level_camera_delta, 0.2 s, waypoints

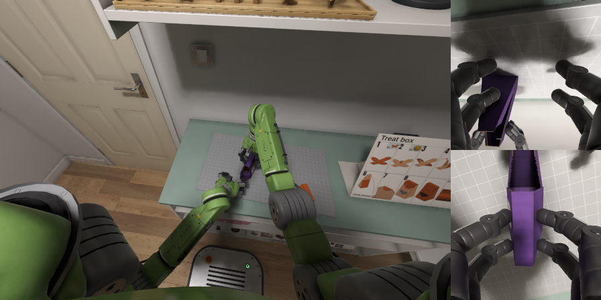R 115 643 408, -5 99 -9, -89 0 45, 23, tips 19 -21 146, 18 18 145, -18 19 145, -18 -22 145. L 36 696 331, 26 73 63, -92 0 39, 60, tips 18 38 146, 18 -38 146, -18 -38 147, -18 38 146. Base. Camera 1532, 0 81 59, 100 0 0

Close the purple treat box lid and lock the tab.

R500500500500500500486t500503499i500495499m500496499r500504499 L505490511500500500499t500501500i500500500m500500500r500500500 B500500500
